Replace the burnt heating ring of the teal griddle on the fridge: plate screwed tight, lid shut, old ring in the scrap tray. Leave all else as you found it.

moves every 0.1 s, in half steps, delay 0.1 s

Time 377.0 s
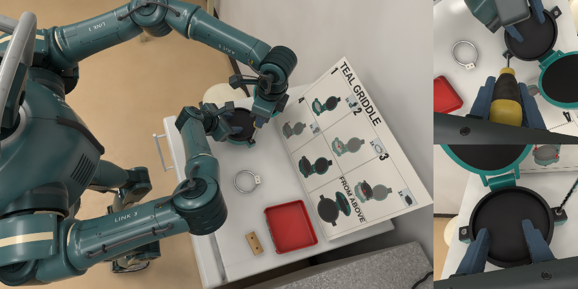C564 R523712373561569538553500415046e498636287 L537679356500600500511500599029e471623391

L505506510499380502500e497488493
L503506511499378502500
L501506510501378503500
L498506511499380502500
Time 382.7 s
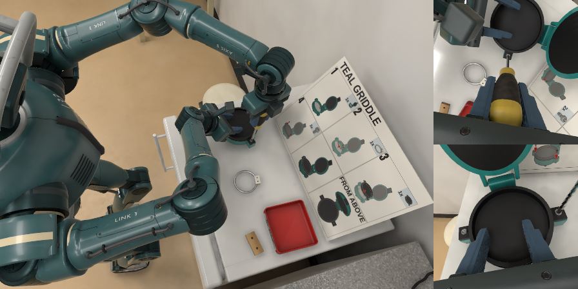C564 R523712373562569538553500415046e498636287 L536679355501600500570500571029e471625393

L509508508499378502500e501490487
L509508508501378503500
L506508509501378503500
L504508509499376502500
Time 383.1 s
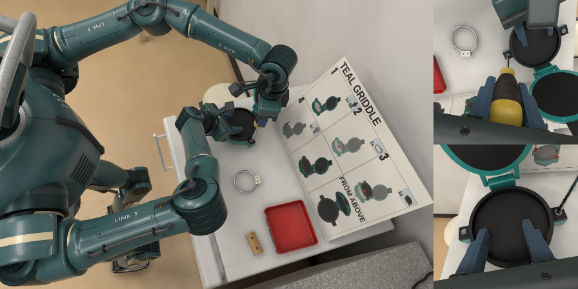C564 R523712373562569538553500415046e498636287 L537679357500600500480500598029e471623391

L503508511499376502500
L501508510499378502500
L498508511499378502500
L496508510499378502500e493480500
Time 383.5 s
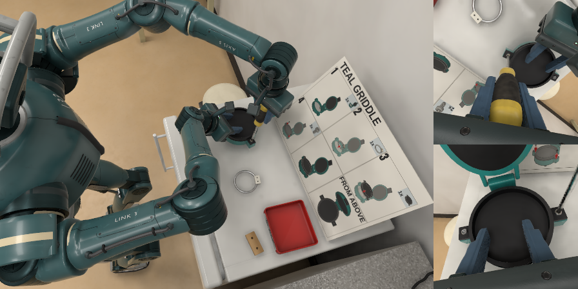C564 R523712373562569538553500415046e498636287 L537678358500600500418500557029e470621392

L495508509499378502500
L495506504501386503500
L496500502502426501500
L500492500500478500500
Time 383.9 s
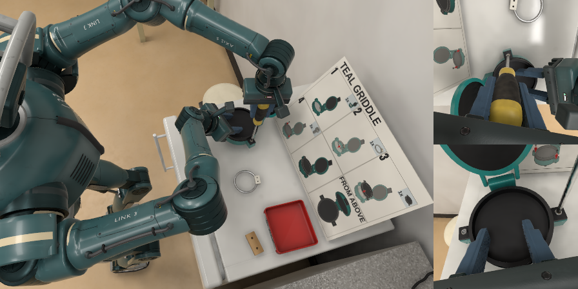C564 R523712373562569538553500415046e498636287 L536678359500600500401500487029e468617391

L504492500500542500500
L510496499500590500500
L510502495502614501500
L510502492500620500500
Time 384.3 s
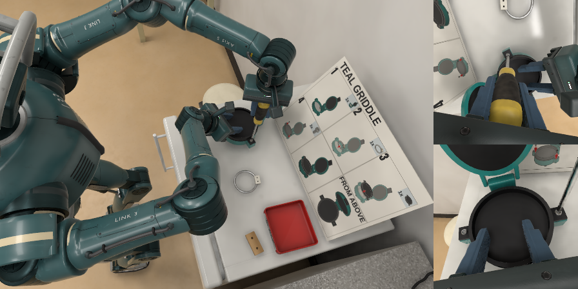C564 R523712373562569538553500415046e498636287 L537677359500600500412500548029e469619391

L506502490500620500500
L505502491500620500500
R498520499 L504502490500620500500
L501502491500620500500
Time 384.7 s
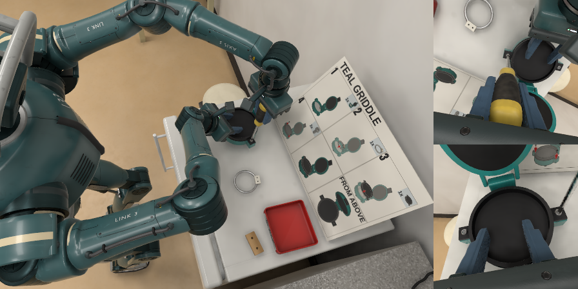C564 R523712373561569538553500415046e498636287 L537677356500600500479500598029e471622391

L498502492500620500500
L495500492500622500500e498500503
L494502494500622500500
L493500496500620500500
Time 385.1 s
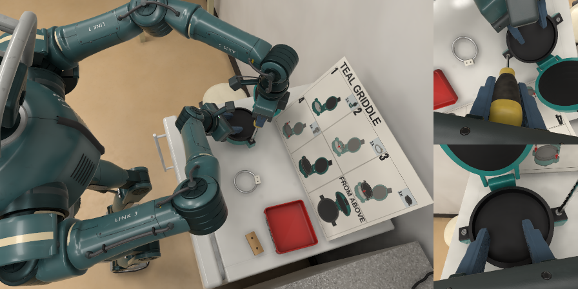C564 R523712373561569538553500415046e498636287 L536677355500600500553500585029e471623391

L492502497500620500500
L491502499500620500500
L491502504500620500500
L491502506500620500500
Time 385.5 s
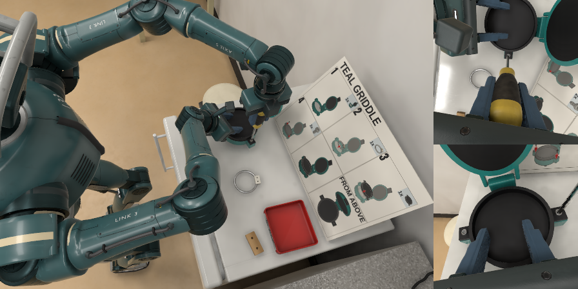C564 R523712373561569538553500415046e498636287 L534677355500600500599500514029e470625395

L493502507500620500500
L495502509502620501500
L496502510502620501500e499504509
L499500509500620500500e499504509
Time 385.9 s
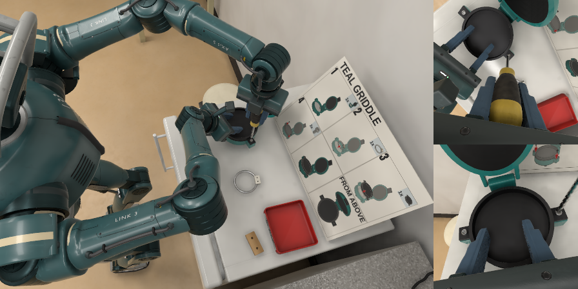C564 R523712373561569538553500415046e498636287 L533677356500600500575500434029e470627398

L502500513500620500500e499504509
L503504511500614500500
L503510507500574500500
L502516501
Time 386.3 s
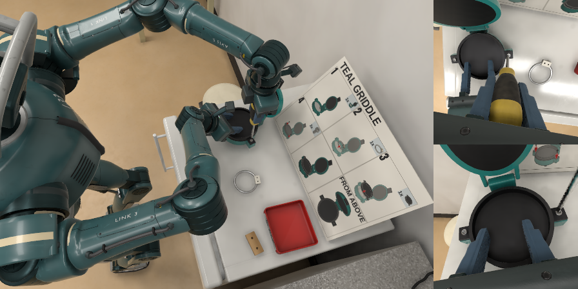C564 R523712373561569538553500415046e498636287 L533678358500600500511500401029e470628400

L502512501
L501508503502500501500
hold
hold
R499522497 L501508498501450503500
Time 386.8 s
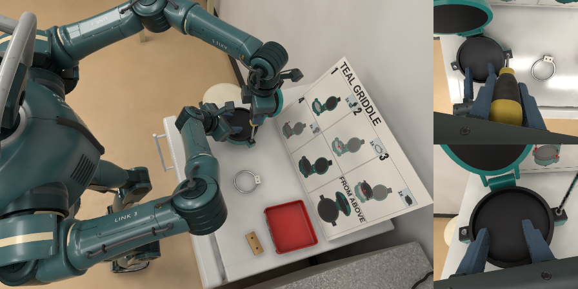C564 R523712373561569538553500415046e498636287 L532678358501600500508500400029e470628400

L501508494501402503500
L503508492501380503500
L504508493501378503500
L506508494501376503500
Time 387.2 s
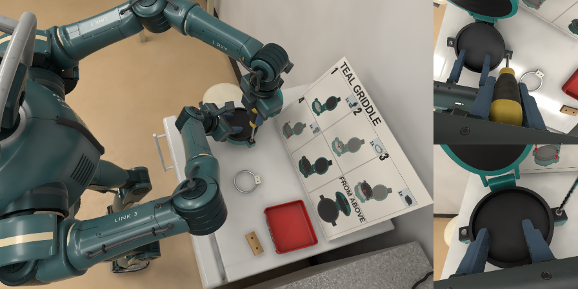C564 R523712373562569538553500415046e498636287 L533678356501600500574499433029e470627398

L508508495501376503500
L509508496501378503500e500488481
L509508496501378503500
L510508499501376503500
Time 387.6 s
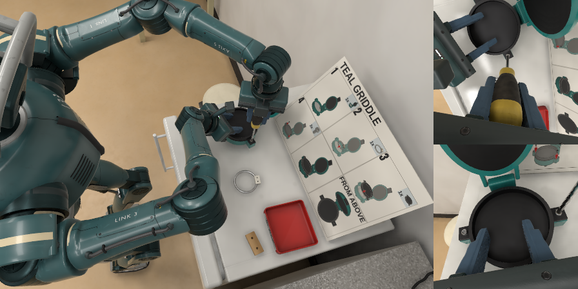C564 R523712373562569538553500415046e498636287 L534678355501600500600499503029e471625395

L511508502499376502500
L511508505499378502500
L511508505498378503500
L510508506500378504500
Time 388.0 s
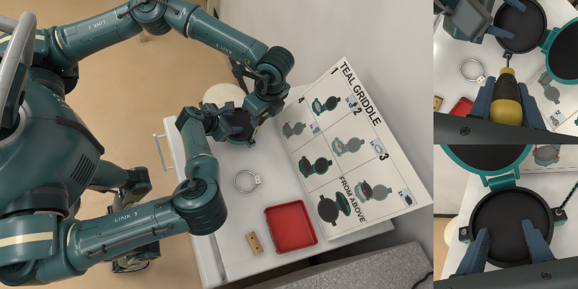C564 R523712373562569538553500415046e498636287 L536678355501600500562500578029e471624393

L507508507501376503500
L504508509499376502500e499488494
L503508511499378502500
L503508511499378502500
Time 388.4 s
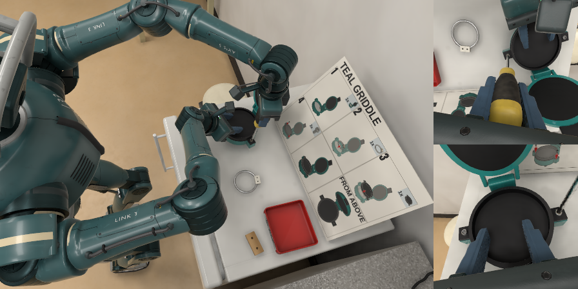C564 R523712373562569538553500415046e498636287 L537678357501600500480500598029e470622391

L501508510499378502500
L498508511499376502500
L496508510499376502500
L496508507499378502500
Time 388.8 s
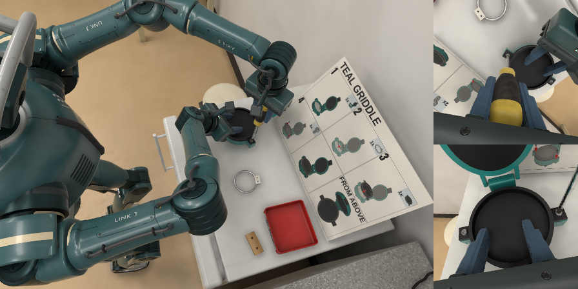C564 R523712373562569538553500415046e498636287 L537678359500600500412500548029e469620392

L494506506499386502500e491476495
L498498503499426502500e493482493
L502492501502478501500
L506490499502542501500
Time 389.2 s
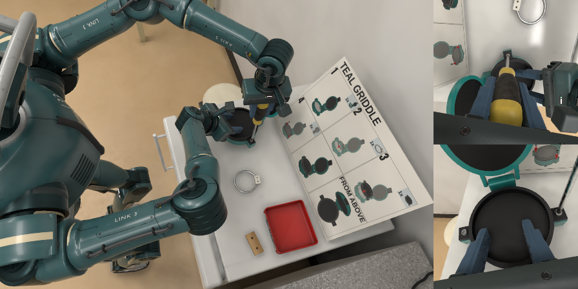C564 R523712373562569538553500415046e498636287 L536678360500600500401500486029e468617391

L509496496500590500500
L510502495500614500500
R498520499 L509502494500620500500
L507502493500620500500
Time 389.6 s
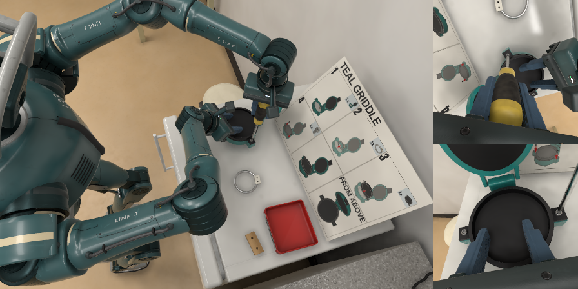C564 R523712373562569538553500415046e498636287 L537677359500600500412500548029e469620391

L505502491500620500500
L504502490500620500500
L501500491500620500500
L496502491500622500500
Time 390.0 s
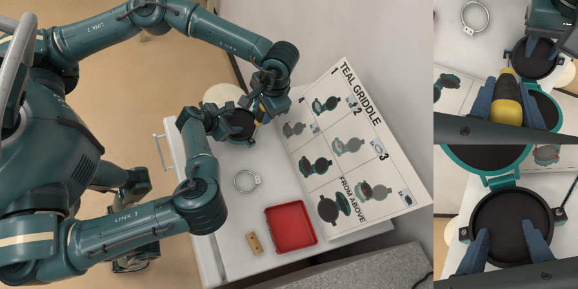C564 R523712373561569538553500415046e498636287 L537677356499600500490500600029e471623390

L495502492498622499500
L494502494500620500500e499502509
L493502496500620500500e497498508
L492500497500620500500
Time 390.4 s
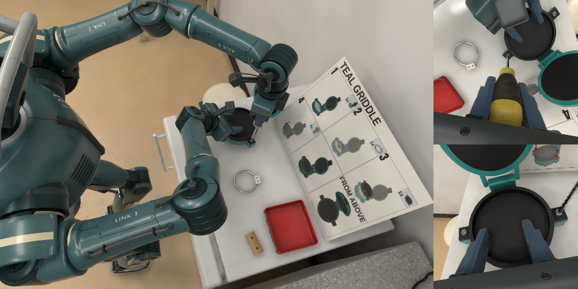C564 R523712373561569538553500415046e498636287 L536677355500600500562500579029e471624392

R498520496 L491500499500620500500
L492502502500620500500
L492502505500620500500
L493502507500620500500
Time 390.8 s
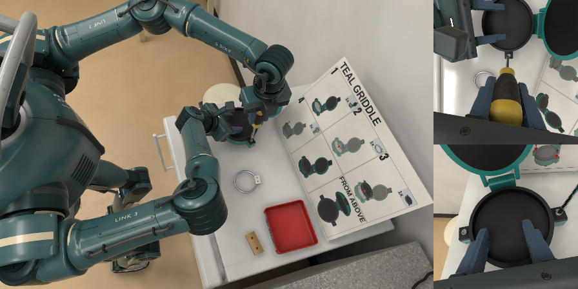C564 R523712373561569538553500415046e498636287 L534677355500600500600500504029e470625396

L495502509500620500500
L496502510502622501500
L498502511502620501500
L502502513500620500500
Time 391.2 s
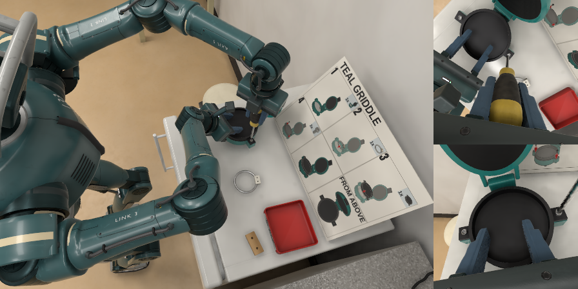C564 R523712373561569538553500415046e498636287 L532677356500600500567500426029e470627399

L503502511500612500500e499506509
L503510507500572500500e500502504
L502514501500528500500
L502514501500506500500
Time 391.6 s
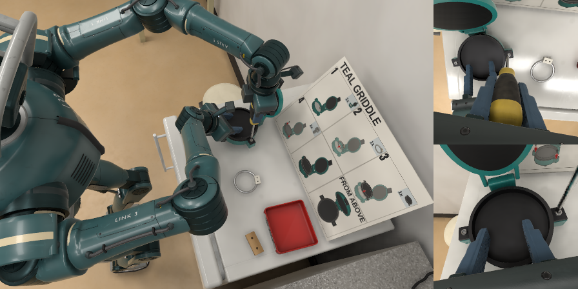C564 R523712373561569538553500415046e498636287 L532678358500600500510500400029e470628400

hold
R498522499
hold
L503514502501502503500
L503514502501518503500
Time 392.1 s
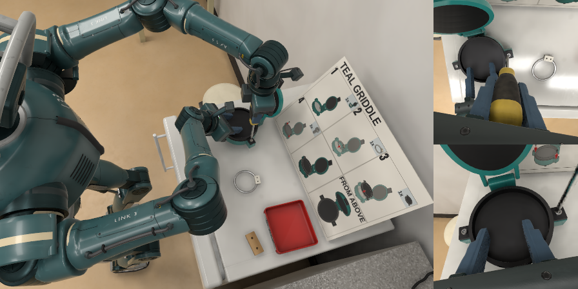C564 R523712373562569538553500415046e498636287 L532678358501600500507500400029e470628400

L505514503499532502500
L502514504499526502500
L503514502499508502500
L501514498501482503500
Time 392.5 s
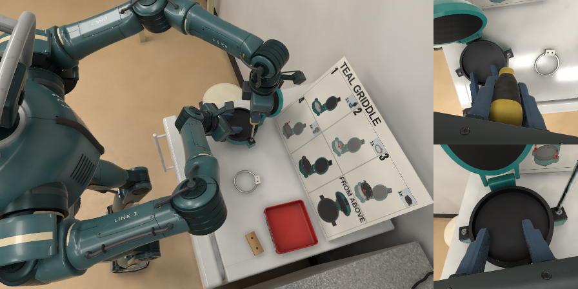C564 R523712373562569538553500415046e498636287 L533678359501600500491500400029e470629401

L502514497501458503500
L501514494499424502500
L501514491499394502500
L504514490499380502500
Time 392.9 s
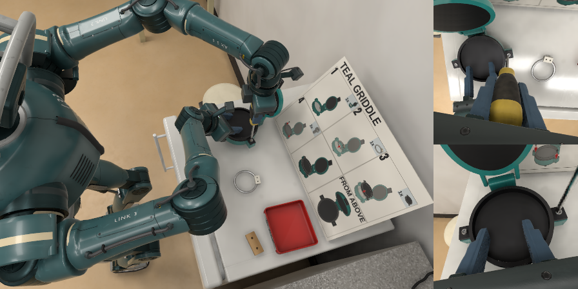C564 R523712373562569538553500415046e498636287 L532678357500600500540500408029e470628400

L505514491499378502500
L507514493499378502500e501492487
L509514494499376502500e502490485
L510514495501376503500
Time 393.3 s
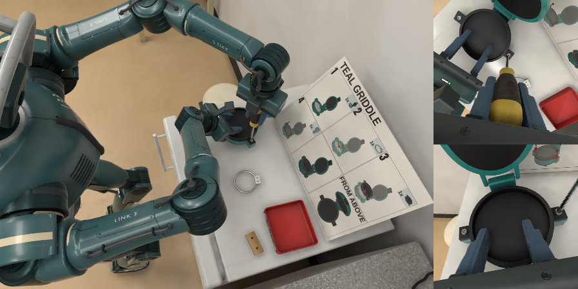C564 R523712373562569538553500415046e498636287 L533678355500600500592499460029e470626397

L511514497501376503500
L512514500501378503500
L512514503501378503500
L511514505501376503500
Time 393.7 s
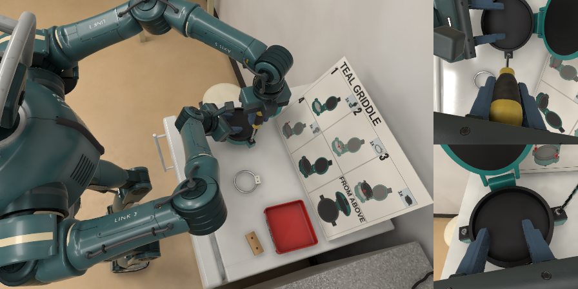C564 R523712373562569538553500415046e498636287 L535677355500600499589500545029e471625394

L510514506501376503500
L511514509501376503500e498494487
L508514510501378503500e497490489
L505514510501378503500
